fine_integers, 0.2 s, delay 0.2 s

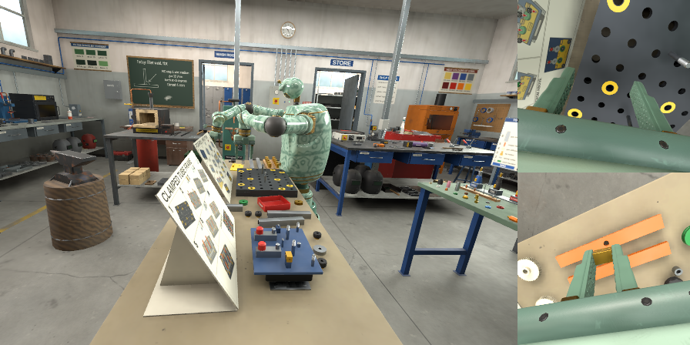R 620 -128 964, 21 -3 -98, -17 -99 -1, 21. L 401 225 986, -1 -1 -100, -99 -15 1, 69. Base. Camera 422 1525 1264, -8 -96 -27, -100 7 5
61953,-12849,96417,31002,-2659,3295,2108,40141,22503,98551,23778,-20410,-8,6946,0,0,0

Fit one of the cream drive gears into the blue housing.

51139,-14628,98184,31011,-2668,3111,35,47127,12377,98595,27126,-15300,1003,6946,-2,-11,1
